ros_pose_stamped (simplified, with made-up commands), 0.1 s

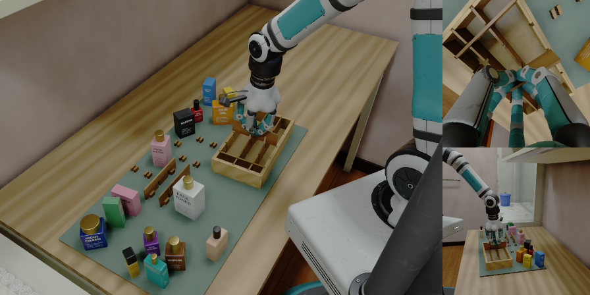R 472 114 860, 4 4 -100, 60 -80 0, 12, tips 0 -10 145, 11 -3 147, 8 13 147, -8 14 147, -10 -2 147. Base. Camera -215 538 1545, 66 -31 -69, -42 -91 1
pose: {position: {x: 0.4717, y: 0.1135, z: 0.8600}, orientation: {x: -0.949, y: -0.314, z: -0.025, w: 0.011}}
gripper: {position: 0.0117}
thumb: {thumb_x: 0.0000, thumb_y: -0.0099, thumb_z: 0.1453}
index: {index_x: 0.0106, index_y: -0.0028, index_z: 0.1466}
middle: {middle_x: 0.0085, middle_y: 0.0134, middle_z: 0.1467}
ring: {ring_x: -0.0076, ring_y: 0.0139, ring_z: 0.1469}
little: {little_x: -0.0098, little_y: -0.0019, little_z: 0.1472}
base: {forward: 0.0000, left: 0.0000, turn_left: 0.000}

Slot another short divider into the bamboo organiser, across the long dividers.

pose: {position: {x: 0.4715, y: 0.1135, z: 0.8546}, orientation: {x: -0.949, y: -0.314, z: -0.026, w: 0.012}}
gripper: {position: 0.0000}
thumb: {thumb_x: 0.0000, thumb_y: -0.0076, thumb_z: 0.1439}
index: {index_x: 0.0074, index_y: 0.0011, index_z: 0.1439}
middle: {middle_x: 0.0066, middle_y: 0.0081, middle_z: 0.1444}
ring: {ring_x: -0.0058, ring_y: 0.0080, ring_z: 0.1445}
little: {little_x: -0.0066, little_y: 0.0030, little_z: 0.1444}
base: {forward: -0.0002, left: 0.0001, turn_left: 0.000}
